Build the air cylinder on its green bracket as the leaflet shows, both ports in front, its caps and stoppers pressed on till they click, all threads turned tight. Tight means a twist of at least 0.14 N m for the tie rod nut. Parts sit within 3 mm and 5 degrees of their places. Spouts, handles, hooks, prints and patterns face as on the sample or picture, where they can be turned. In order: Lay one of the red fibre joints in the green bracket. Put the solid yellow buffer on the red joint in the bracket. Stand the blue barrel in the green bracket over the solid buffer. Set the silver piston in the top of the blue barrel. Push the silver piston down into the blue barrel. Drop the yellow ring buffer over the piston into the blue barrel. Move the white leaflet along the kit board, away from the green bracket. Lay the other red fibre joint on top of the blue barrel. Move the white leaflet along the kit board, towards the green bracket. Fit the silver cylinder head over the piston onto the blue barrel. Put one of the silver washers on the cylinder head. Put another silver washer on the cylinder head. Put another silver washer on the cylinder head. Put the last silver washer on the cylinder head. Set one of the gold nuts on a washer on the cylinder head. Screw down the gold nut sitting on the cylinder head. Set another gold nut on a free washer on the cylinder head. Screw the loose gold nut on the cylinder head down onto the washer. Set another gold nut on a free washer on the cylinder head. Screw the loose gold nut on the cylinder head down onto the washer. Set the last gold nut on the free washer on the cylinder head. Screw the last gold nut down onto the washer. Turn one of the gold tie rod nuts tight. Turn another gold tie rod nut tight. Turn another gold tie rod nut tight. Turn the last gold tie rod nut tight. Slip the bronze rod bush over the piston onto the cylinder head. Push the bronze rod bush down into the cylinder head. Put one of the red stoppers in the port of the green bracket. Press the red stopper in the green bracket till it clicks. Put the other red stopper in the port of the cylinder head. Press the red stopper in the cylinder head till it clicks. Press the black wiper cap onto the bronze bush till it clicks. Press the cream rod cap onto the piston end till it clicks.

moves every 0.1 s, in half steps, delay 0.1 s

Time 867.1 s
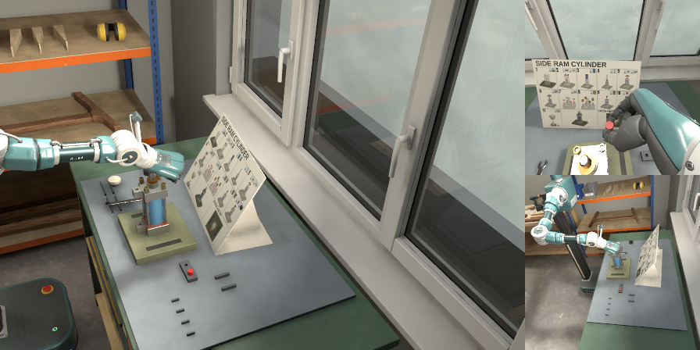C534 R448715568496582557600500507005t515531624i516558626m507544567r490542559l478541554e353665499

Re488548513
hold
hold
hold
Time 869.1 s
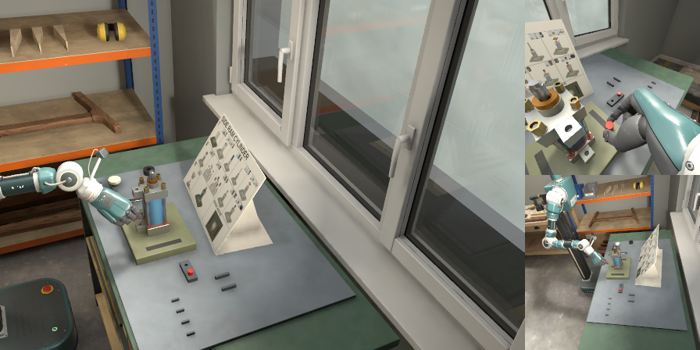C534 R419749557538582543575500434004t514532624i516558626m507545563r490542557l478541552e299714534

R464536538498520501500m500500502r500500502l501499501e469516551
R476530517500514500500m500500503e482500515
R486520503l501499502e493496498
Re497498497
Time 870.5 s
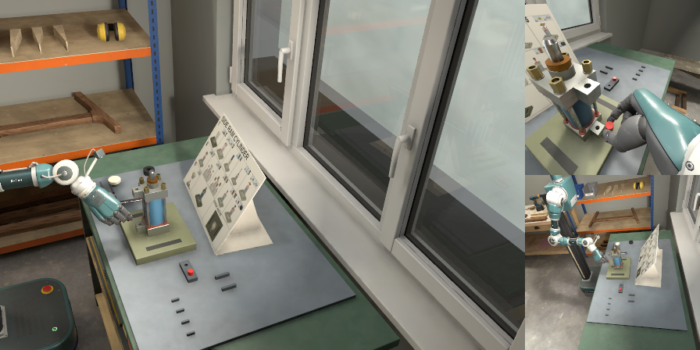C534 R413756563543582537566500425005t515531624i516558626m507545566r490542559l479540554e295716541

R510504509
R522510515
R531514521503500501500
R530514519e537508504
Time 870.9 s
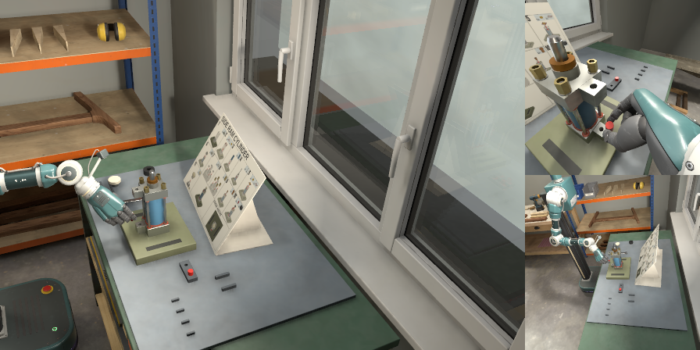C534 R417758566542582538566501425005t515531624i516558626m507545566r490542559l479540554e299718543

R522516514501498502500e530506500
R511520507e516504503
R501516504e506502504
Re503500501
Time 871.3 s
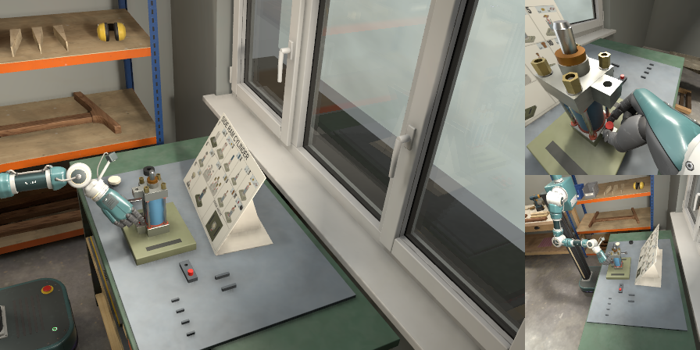C534 R420762567541582539567502425005t515531624i516558626m507545566r490542559l479540554e303719544

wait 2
R498500501
R498502501
R498506501
R498508501
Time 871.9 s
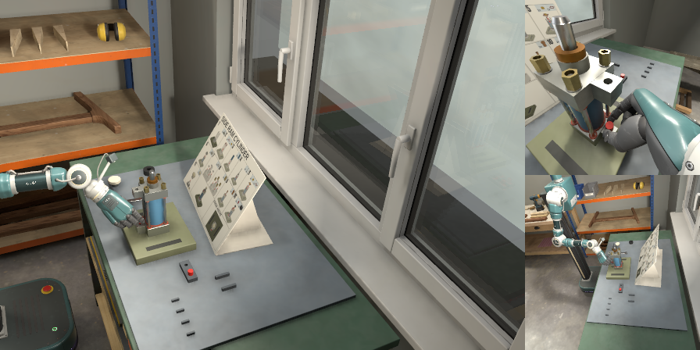C534 R420762567541583539567502425005t515531624i516558626m507545566r490542559l479540554e303719544

R498508501
R498508501
R498506501
hold
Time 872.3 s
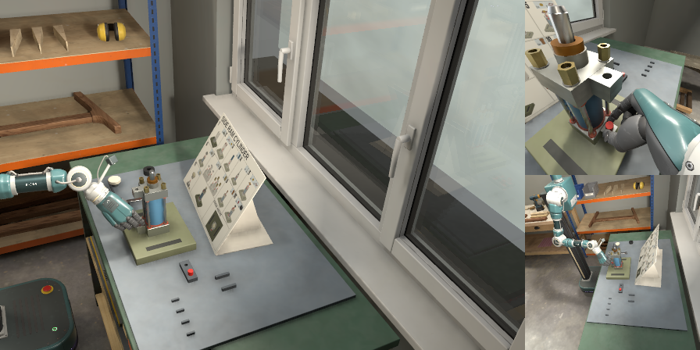C534 R420764567541582539567502425005t515531624i516558626m507545566r490542559l479540554e303719545

hold
Rt501504499i500496499r500499500
Rt500501500i500499500r500499500
Rt500499500i500501500r500501500
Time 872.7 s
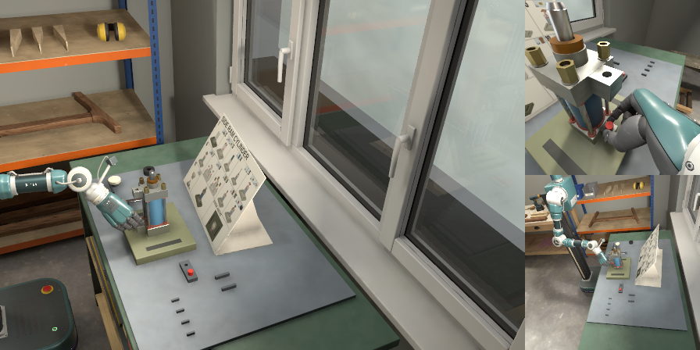C534 R420764567541582539567502425005t515531624i516558626m507545566r490542559l479540554e303719545

Rt500499500i500501500r500501500
Rt500498500i500502500
Rt500497500i500502500
Rt500494500i499507500m500500501r500499501l500500501
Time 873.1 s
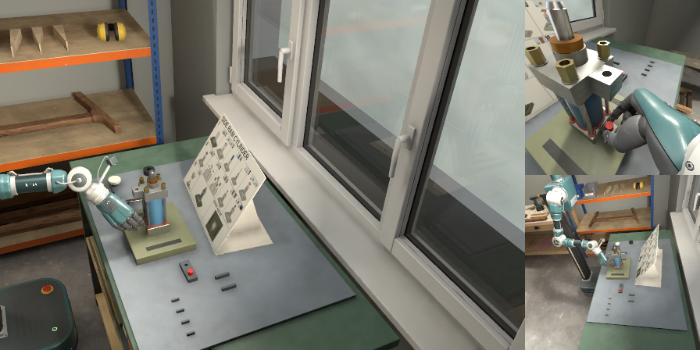C534 R420764567541582539566502425008t515529624i516560626m507545566r490543559l479540554e303719545

Ri499509499m500499503r500498503l500499502
Rt500498500i499507499m500499504r500499504l500498503
Rm499499504r500499505
Rm499499503r500499503l500500502
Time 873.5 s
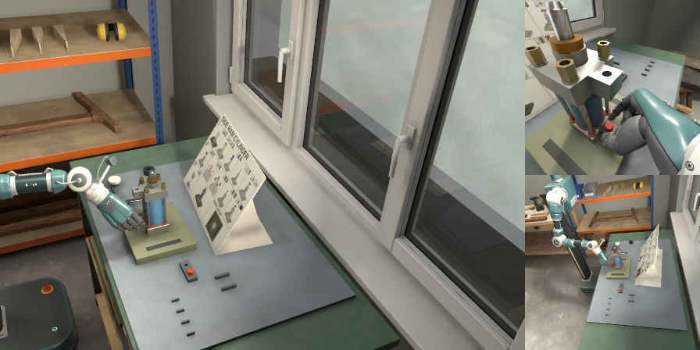C534 R420764567541582539566502425017t515524624i515568625m507544570r490541563l478539557e303719545

R498498501m500500502r500500502l501500502
R498496501m500500502r500500501
R498488501
R498482501i500499500m500500502l500501501
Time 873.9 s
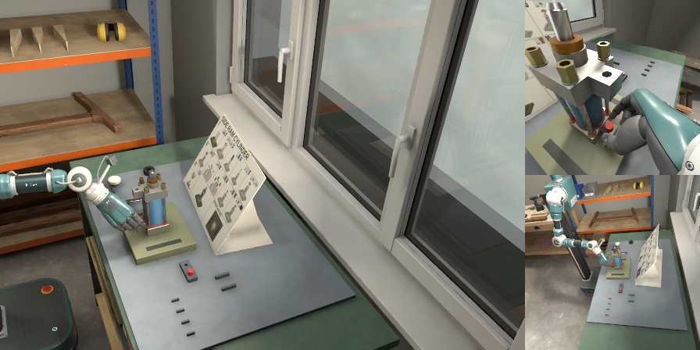C534 R420764567541582539566502425016t515525624i515569625m506543573r490540565l479538559e303719545

R498478501
R499478503
R498486501
hold
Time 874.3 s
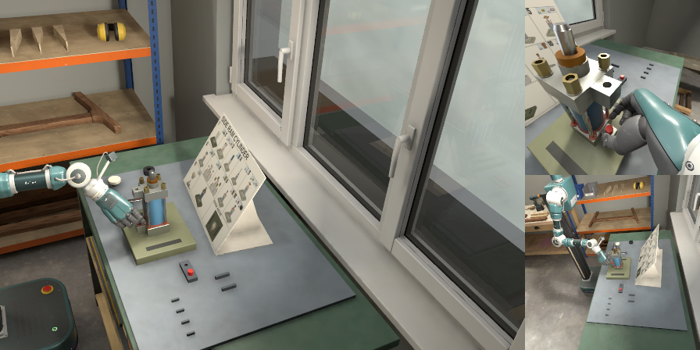C534 R420760567541583539566502425016t515525624i515568625m507543574r490540566l479539559e303719544

hold
hold
Rt501505500i500496500
hold
Rt500505500i500496500
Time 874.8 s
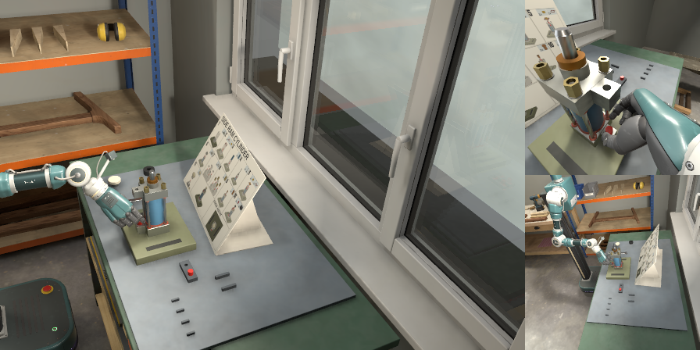C534 R420760567541582539567502425011t515528624i515566625m507543574r490540566l479539560e303718544

R499500503t500504500i500496500
R499500503497500503500t500504500i500496500
R499500504494500506500t500504500i500496500
R499500504490500508500t500504500i501495500
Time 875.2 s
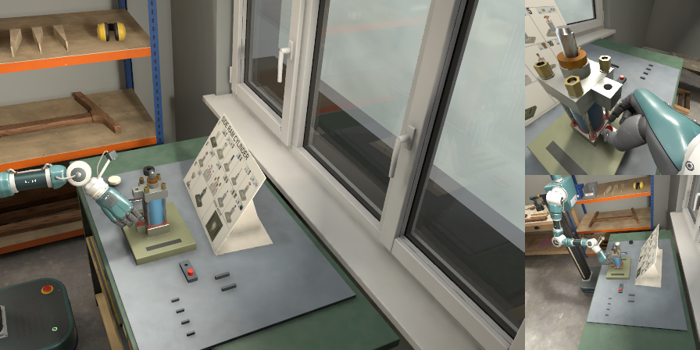C534 R420760567539584537566502425004t515533624i515561625m507543574r490540566l479539560e304719544

R499500504488500508500t500504500i501495500
R497500503490500508500t500504500i501495500e516502498
R497500503494500506500t499504500i500495500
R499500503497500503500t499504500i500495500
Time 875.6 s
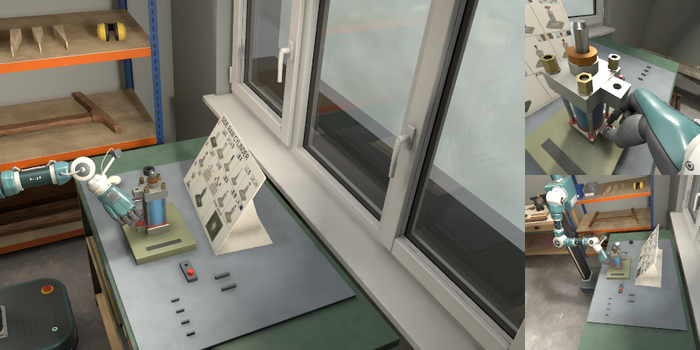C534 R420760568535588531566501425000t515538624i516555626m507543574r490540566l479539560e307719544

Rt500504500i501495500
Ri500497500
Rt501506498i501493498m500500499
Rt501514495i502485494m500500497r500500497l500500498
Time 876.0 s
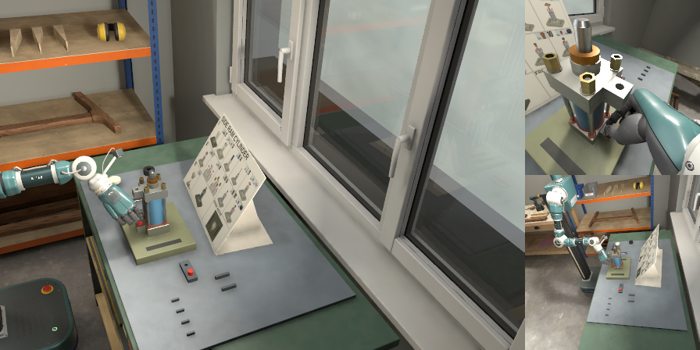C534 R420760568534589531566500425000t515540625i517552626m506543574r490540566l479539560e307719545

R496502501t502516494i503485494l501500497
R496506501t501506498i501494498m500500497r500500497
R498508501t501504499i501496499m500500497r500500497l501500498
R498508501i499496499m500500497l500500498
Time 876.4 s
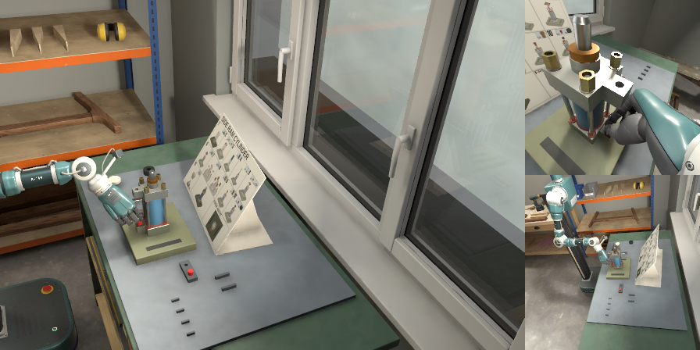C534 R420761568534589531567500425000t515541624i518551626m507543570r491540562l479539556e307719545

R498510501t501512496i501489496m500500497r499501498
R496514501t502520492i503481492r499501498l500501498
R496518501t502523491i503479490m500500497r500501498l500501498
R496520499t501510498i501494498m500501498r500501498
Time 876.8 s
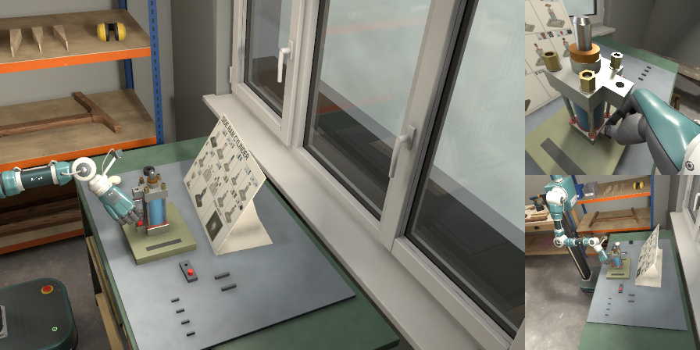C534 R420761568535588531567500425000t514540625i517549625m507543567r490541559l479540554e307719545

R494522500t503525490i504479489m500501498l500501498
R496526499t501510497i500493498l500501499
Rt503524490i504478489
Rt502524490m500501499r500501499l500500499
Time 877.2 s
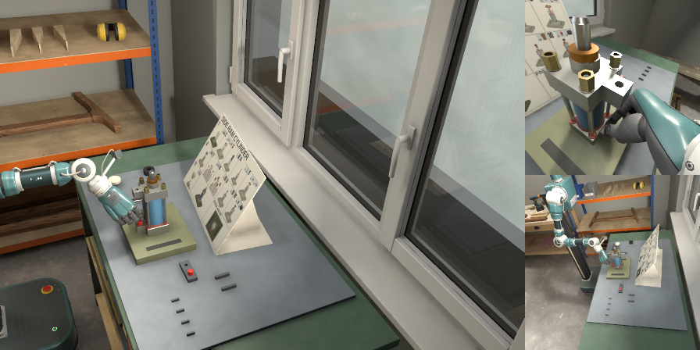C534 R420761568536588531567499425000t515540625i517549625m507544565r490542558l478541552e307719545

Rt501506498i501498499m500500501r500500501l500500501
Rt503525490i504479490m500500499r500500499l501500500
R495522504r500501499l500500499
R497510503
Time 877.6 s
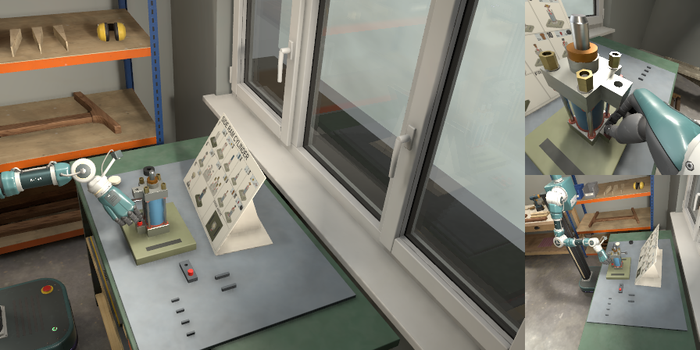C534 R420761567536588531566499425000t515540625i518549625m507544564r490542557l478541552e307719545

R496494501m500501499r500501499
R488478496t500503499i499501500m500500502r500499501l501500501
R477464489t503525489i504478489e484490478
R457462479t503514495i502489496m500499503r500499502l501499502e465482468
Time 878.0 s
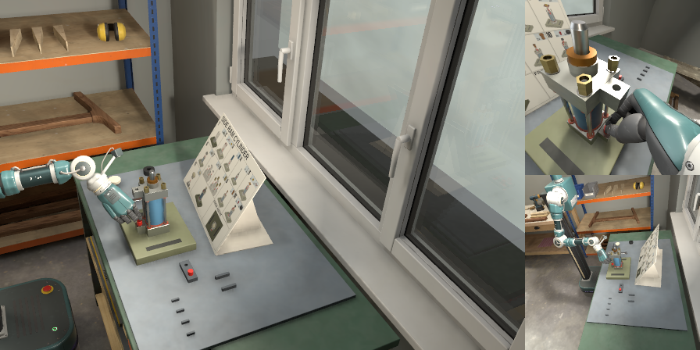C534 R418758566534589531566501425000t513542625i517551625m507545565r490542558l479541552e305719543

R441468470t504522491i504480491m500500501r500500501l500500501e448476465
R443476471t504519493i503483493m500500499r500500499l500500499e448478472
R457484481t503515495i502486495r500500499l500500499e461482480
R480492492t504514495i502487495l501500500e482490490
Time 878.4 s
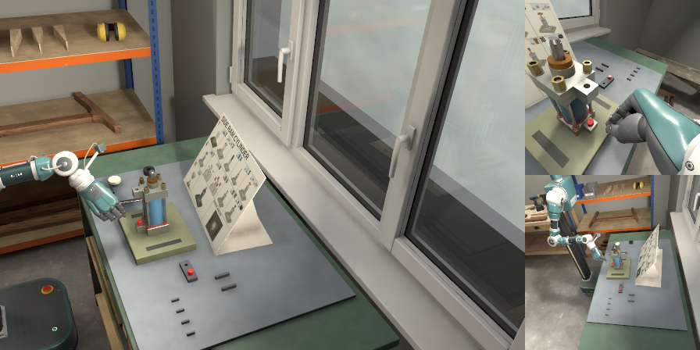C534 R407752561534589531566500425000t512542625i517550625m507544565r490542558l478541552e295715538

R494498500t503502500i500499500m500500501r500500502l500500502e496496495
Rt502501499i500502500m500499505r500499504l500499504
Rm500499506r500499505l500499505
Rt502504499i501500500m500500506r500499504
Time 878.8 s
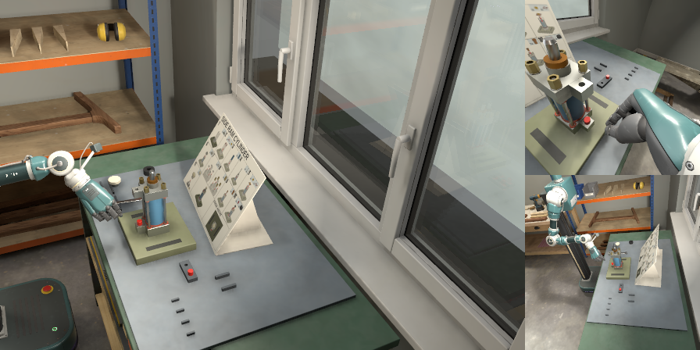C534 R407752561534589531566500425000t513539625i517550625m507543570r490541562l478540556e294714537

Rt501503499i500501500r500499503l501499503
Rt502503499i500502500m500500502l500500501
R509502495500502500500t501500499i499505501r500500502l500500501
R524506485499504498500t502493500i499512502m500500501l500500501
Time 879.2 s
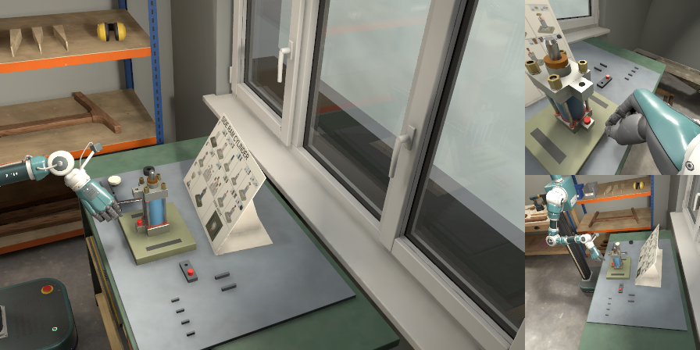C534 R407752560534589531566500425000t513538625i517550625m507543573r490540565l478539559e295714537

R544512474501506497500t501486500i498519501
R558516467501508497500t501486500i498519500
R573518460503510497500i499512498e560508496
R580520455502510495500e568506495
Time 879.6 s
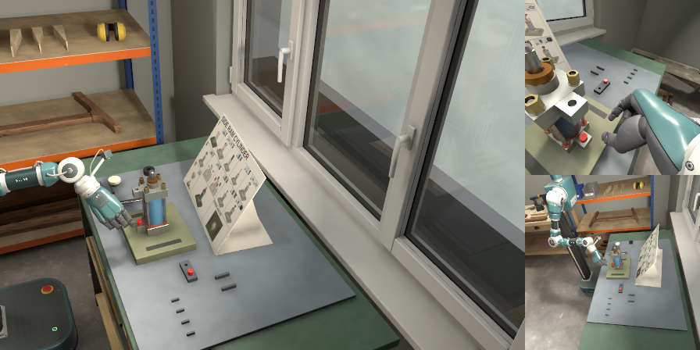C534 R419755553538588530562500422017t515525625i515569626m507544574r490540566l479539559e304716537

R585520451502512495500e572506500
R585520451502512495500e572504507
R583520452502512495500i499500500e575502508
R583520452502512495500t500501500e577498507
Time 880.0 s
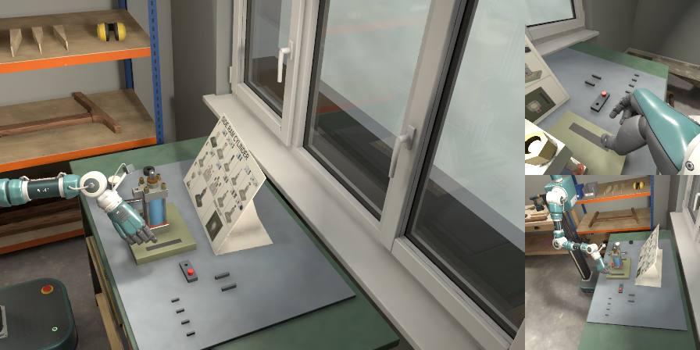C534 R437760542543586529555500417019t515523625i515571625m507544574r490540566l479539559e319717538

R583520452502512495500i500499500e579494508
R583520452502512495500
R575522455501510496500
R565522462501510496500
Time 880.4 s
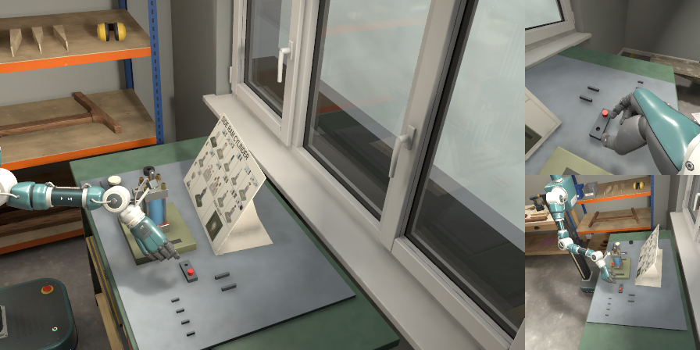C534 R455765532548583527548500412018t515524625i515570625m507544574r490540566l479539559e336715540

R546522473501508496500
R526522484
R510516492499502498500
R502506499
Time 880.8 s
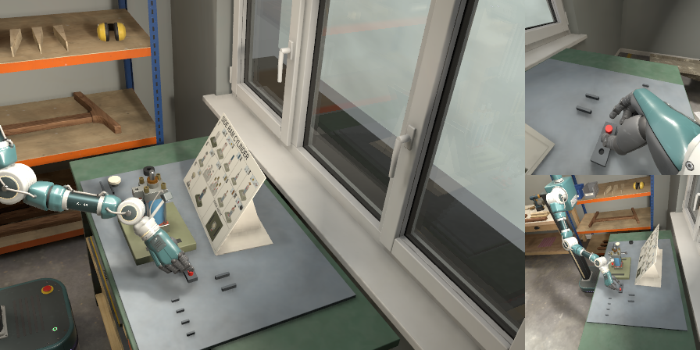C534 R462769527551582525545500411018t515524625i515570625m507544574r490540566l479539559e344714543

hold
hold
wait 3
R496496501
hold
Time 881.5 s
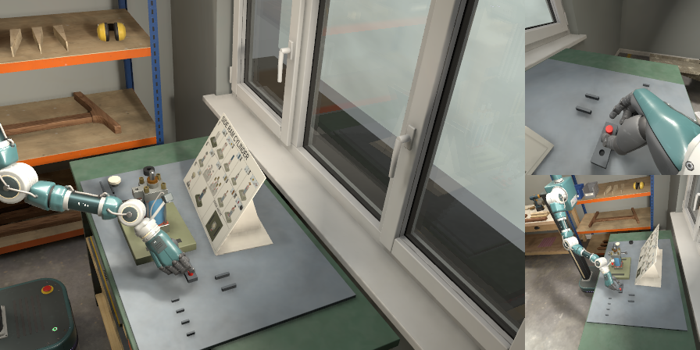C534 R462769527551582525545500411018t515524625i515570625m507544574r490540566l479539559e344714543

hold
hold
R499514498
R501530496502500499500
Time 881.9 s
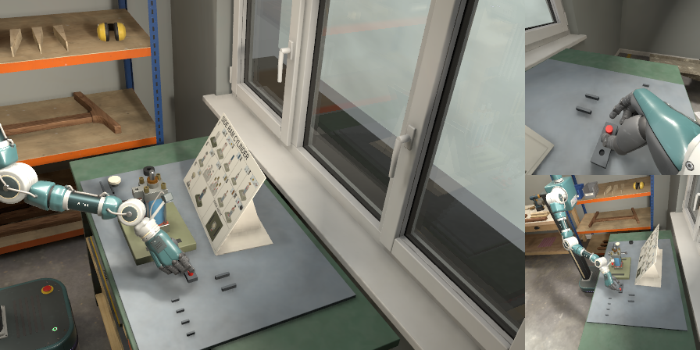C534 R462770527551582525545500411018t515524625i515570625m507544574r490540566l479539559e345714544

R501534497
R500526500
R498516501
R496506501
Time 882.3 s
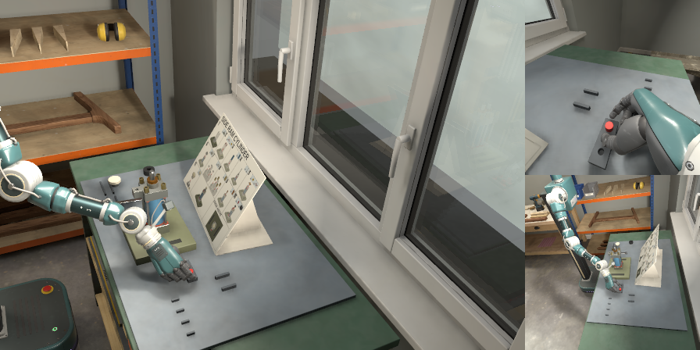C534 R463776527551582526545500411017t516525624i515570625m507544574r490540566l479539559e347713545

hold
hold
R498500501t497499500
R498498501
R498496501
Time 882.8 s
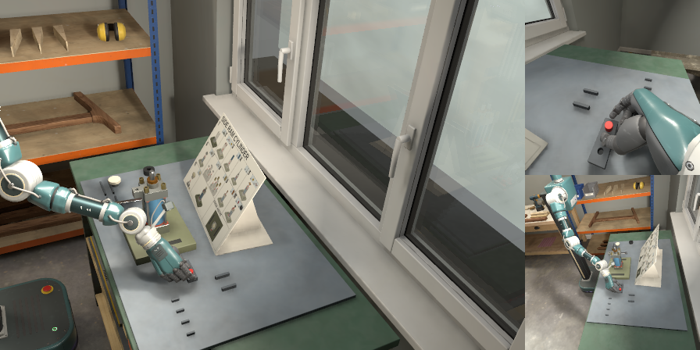C534 R463776527551582526545501411018t516524624i515570625m507544574r490540566l479539559e347713545

Rt497500500
Rt497500500
hold
Rt499503500i500498500
Rt500505500i500496500
Rt500505500i500496500
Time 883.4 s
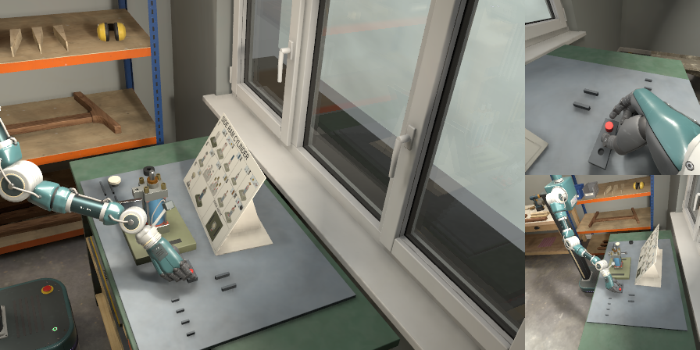C534 R463775527551582526545501411016t515525625i515569625m507544574r490540566l479539559e347713545

R496498501499500498500t500505500i500495500
Rt500505500i500495500
Rt499505500i500495500
Rt499505500i500495500
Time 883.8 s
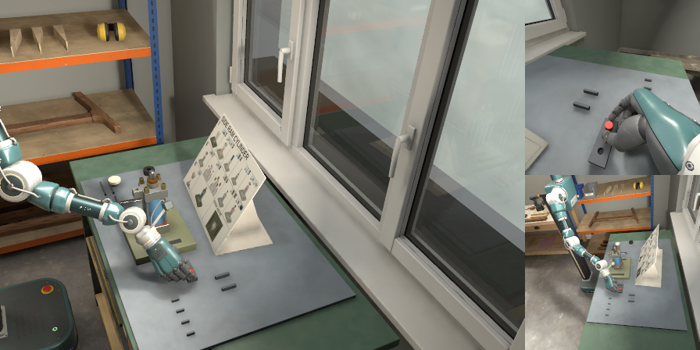C534 R463775527551582526545500411007t516531625i515563626m507544574r490540566l479539559e346714545

Rt499505500i500495500
Rt499503499i500498499
R498500501t500507498i501494498m500500499r500500499l500500499
Rt500509497i501491497m500500497r500500497l501500497
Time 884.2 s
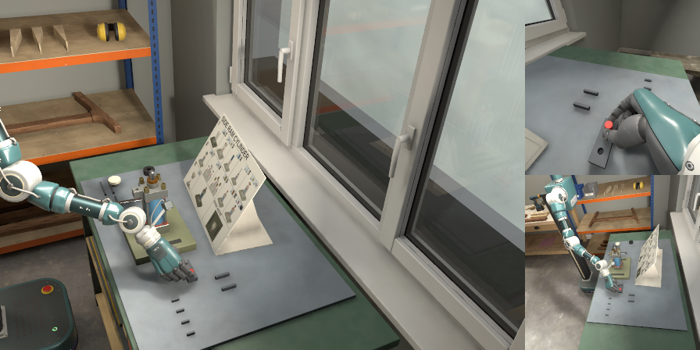C534 R463775527552582526545500411005t515533625i515561626m507544574r490540566l479539559e346713545

Rt500508498i501493498
Rt500506498i501495498m500500497r500500497l501500497
Rm500500497r500500497l500500498
Rt500505498m500500497l500500498
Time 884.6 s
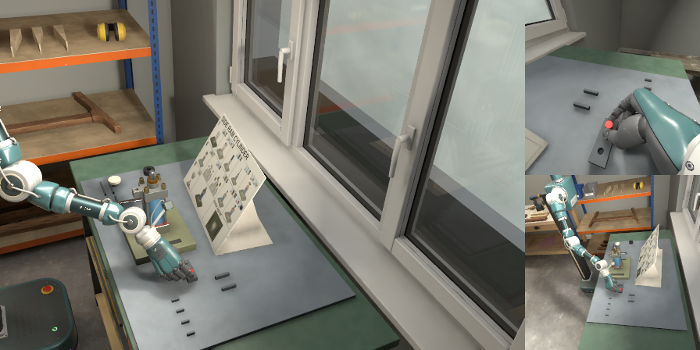C534 R463775527552582526545500411004t516533625i516560625m507544570r491540562l479539556e346713545

Rm500500497r499501498l500501498
hold
R498496501
R498482501
R496466501
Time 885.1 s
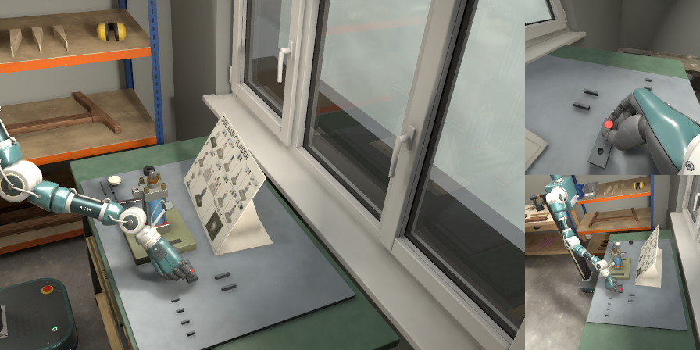C534 R463775527551582526545500411004t516533624i516560625m507544567r490541560l479540554e346714545

R491450505e485500480
R483440512e475502477
R471428525e462506482
R456420539t500506498e454510491
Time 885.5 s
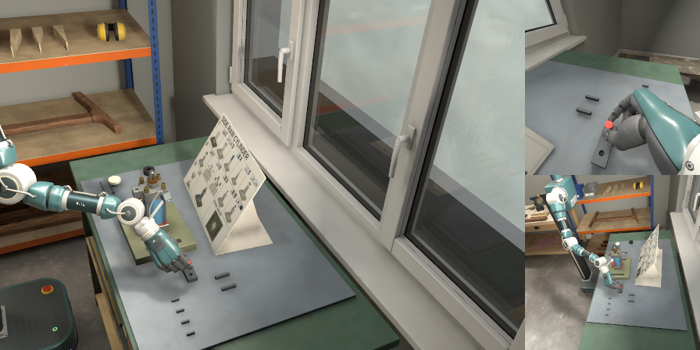C534 R461765528552582526545500411004t516533624i516560625m507544567r490541560l479540554e340715541

R447418548t501508498i501494499m500500499r500501499e450512496
R442420552502502499500i501493498m500500498r500501498l500501499e453512499
R441424555t500509498i501491498m500500497l500501498
R443422554t500510497i501490497r500501498
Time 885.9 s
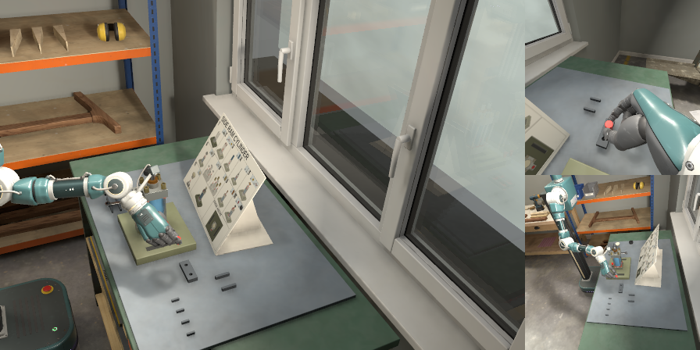C534 R450748538552582526544500410004t516534624i516560625m507544566r490542559l478541553e329717542

R443422554t501511497i502489497m500501498r500501498
R443422554i502489496l500501499e476506504
R443422554
R442424552
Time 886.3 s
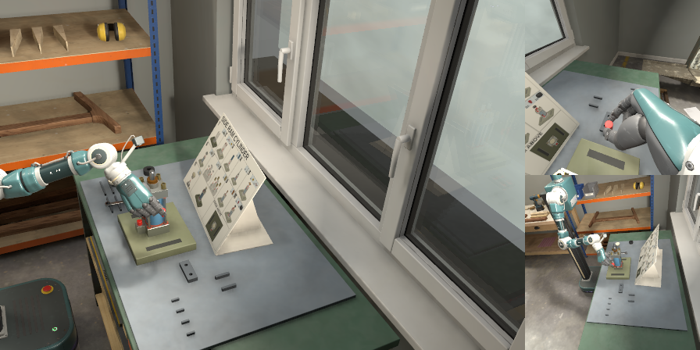C534 R439732550552582526544500410004t516534624i516560625m507545563r490543557l478542551e324719544

R439426555
R438436558e491506518
R443472556e478506516
R449512549e462506518
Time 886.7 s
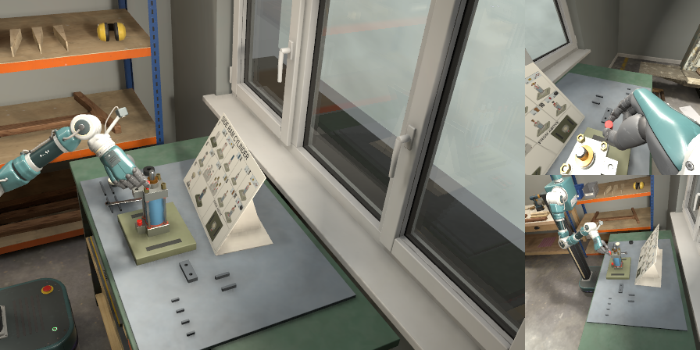C534 R427718561552582526544500410004t516534624i516560625m507545563r490543556l478542551e320720548

R463532534
R478532521t501508498i501493498
R489520510t500505499i500496499m500500501l501499500
Rm500499502r500500501l501499501
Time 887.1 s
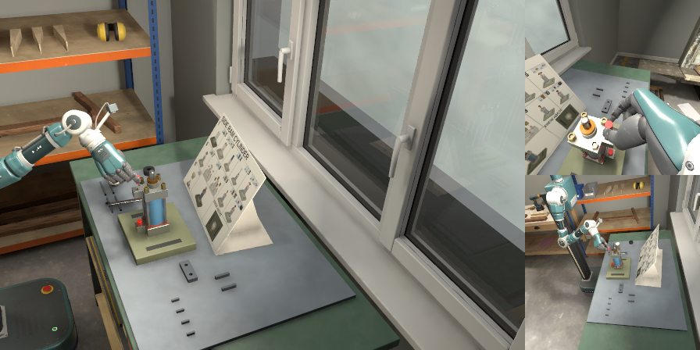C534 R420724567552582526545500410004t516534624i516560625m507545563r490543556l478542551e313721550

Rr500499502l501499502
Rm500499502
R498500501
R496506501e498496488
R492512503501500497500e493494479
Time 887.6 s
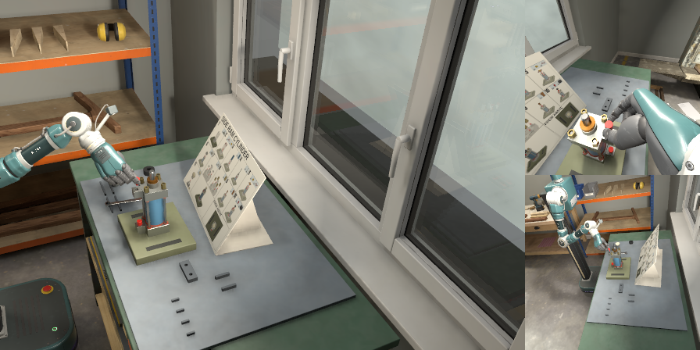C534 R420725568551582526545500410004t515533625i515561625m507544566r490542558l479541553e313721549

R491514505e491494475
R491512505499500498500e493494479
R494506502499500498500e497494486
Re499498492
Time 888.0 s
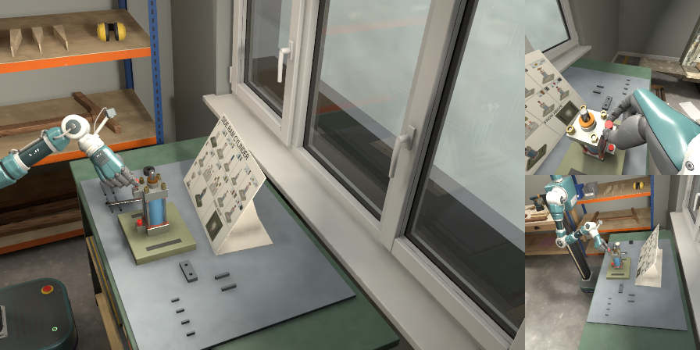C534 R419727568553581526544500410004t515533625i515561625m507544566r490542559l479541553e312720545

hold
hold
hold
R497502503
R497504503
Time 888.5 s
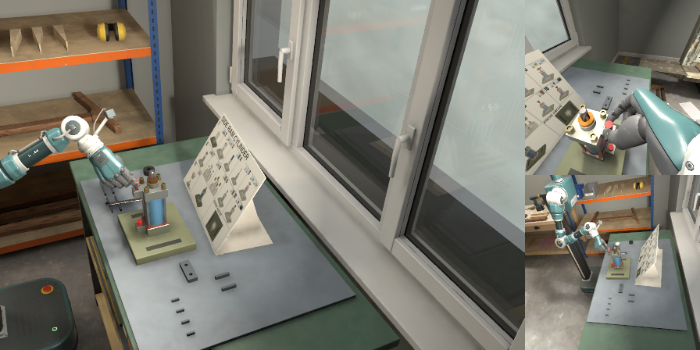C534 R419728568553581526545500410004t515533625i515561625m507544566r490542559l479541553e312720545

R497508503
R499508503
R498508501
R498500501t501506498i501494498m499500501r500500501l500500501
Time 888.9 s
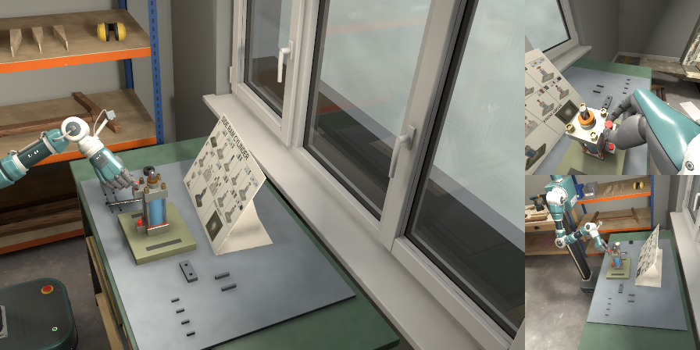C534 R419729568553581526545500411004t516534625i515561625m507544566r490542559l479541553e311720545

Ri501493498m499500500
R499498503r500500499l500500499
Rt500507498m500501499
hold
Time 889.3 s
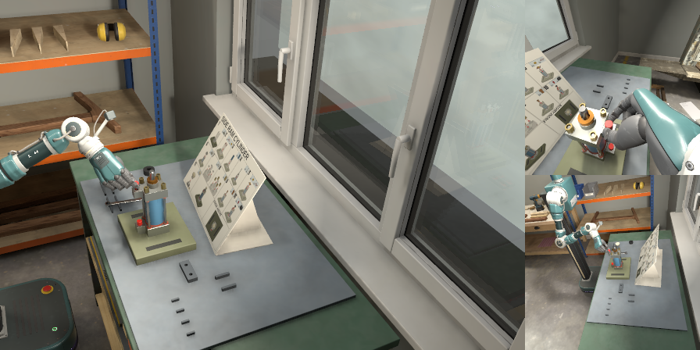C534 R419729568553581526545500410004t516534624i516560625m506544566r490542559l478541553e311720546

hold
Rt501506498i501494498
R498496501497500497500t501505499i501495499l500500501
R496494501494500496500m500500501r500500501
